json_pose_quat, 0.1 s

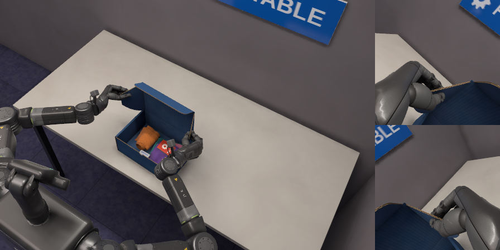R 624 -160 1060, 79 53 -31, 56 -83 0, 0, tips 16 36 124, 21 49 125, 4 50 123, -12 48 121, -28 49 109. L 650 189 1059, 71 -63 -31, -67 -74 0, 0, tips 15 -38 124, 21 -51 125, 4 -52 125, -12 -51 121, -28 -49 109. Base. Camera -141 -565 2297, 52 29 -81, 54 -84 4
{"right": {"position": [0.624, -0.160, 1.060], "rotation": [0.171, -0.774, -0.236, -0.561], "gripper": 0.000, "thumb": [0.016, 0.036, 0.124], "index": [0.021, 0.049, 0.125], "middle": [0.004, 0.050, 0.123], "ring": [-0.012, 0.048, 0.121], "little": [-0.028, 0.049, 0.109]}, "left": {"position": [0.650, 0.189, 1.059], "rotation": [0.209, 0.756, -0.290, 0.549], "gripper": 0.000, "thumb": [0.015, -0.038, 0.124], "index": [0.021, -0.051, 0.125], "middle": [0.004, -0.052, 0.125], "ring": [-0.012, -0.051, 0.121], "little": [-0.028, -0.049, 0.109]}, "base": [0.000, 0.000, 0.000]}

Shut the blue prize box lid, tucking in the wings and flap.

{"right": {"position": [0.623, -0.157, 1.060], "rotation": [0.164, -0.778, -0.226, -0.563], "thumb": [0.017, 0.054, 0.117], "index": [0.020, 0.040, 0.121], "middle": [0.004, 0.049, 0.123], "ring": [-0.012, 0.045, 0.120]}, "left": {"position": [0.648, 0.187, 1.059], "rotation": [0.202, 0.760, -0.280, 0.551], "thumb": [0.017, -0.054, 0.118], "index": [0.020, -0.043, 0.122], "middle": [0.004, -0.048, 0.123], "ring": [-0.013, -0.049, 0.120], "little": [-0.027, -0.048, 0.109]}}
